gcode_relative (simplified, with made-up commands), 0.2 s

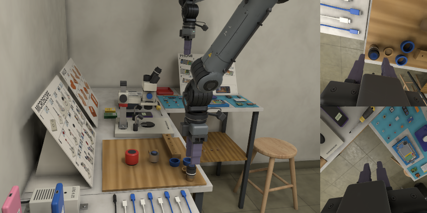R 300 -299 335, 0 0 -100, 0 -100 0, 17. L 89 382 91, 0 0 -100, 51 -86 0, 42. Base. Camera -65 1187 515, 30 -90 -31, -94 -33 5

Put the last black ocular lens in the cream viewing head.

T2 G91 G1 X0.5 Y0.6 Z-23.6
